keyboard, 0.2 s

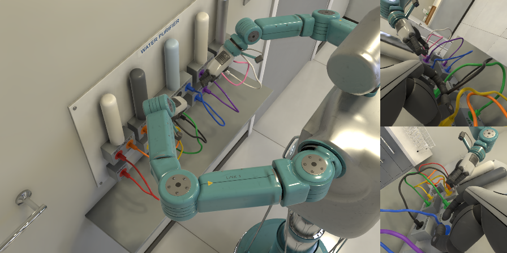R 62 1102 974, -35 93 5, -65 -21 -73, 6, tips 18 32 106, 18 63 108, 6 43 74. L -57 1105 822, -23 96 16, -58 -1 -82, 0, tips 19 -38 107, 21 -53 109, 7 -45 62. Base. Camera 2273, 0 81 58, 100 0 0

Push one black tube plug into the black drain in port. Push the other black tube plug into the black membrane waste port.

R> d25 r3 w39 k1 e1 l1 L> d29 f3 w36 e1
